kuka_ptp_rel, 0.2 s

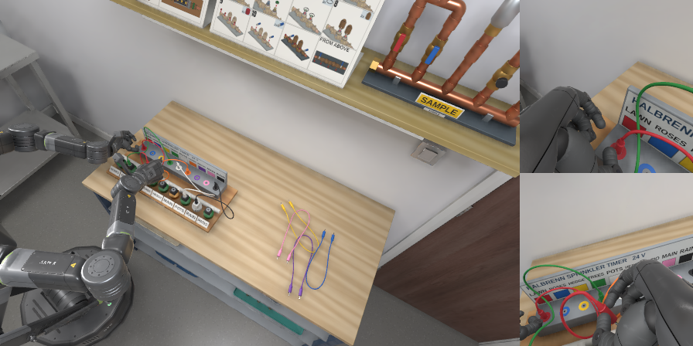R joints 102 60 -112 112 41 -31 121, 545 -174 1040, 25 69 -68, 94 -34 1, 1, tips 18 35 107, 19 57 108, 6 45 62, -10 43 56, -22 42 50. L joints 62 7 -73 81 5 -95 141, 611 5 952, 61 -28 -74, -43 -90 -1, 14, tips 17 -26 106, 17 -67 107, 6 -44 74, -10 -40 66, -22 -39 60. Torso joints 330. Base. Camera 226 -860 2035, 49 28 -83, 63 -77 10

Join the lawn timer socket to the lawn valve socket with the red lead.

R: PTP_REL {A1 -4.34, A2 -2.87, A3 4.99, A4 3.18, A5 -9.09, A6 -11.78, A7 12.75}
R: GRIP(0.4)
L: PTP_REL {A1 1.16, A2 3.25, A3 0.39, A4 6.97, A5 2.18, A6 -2.61, A7 -0.90}
L: GRIP(13.8)
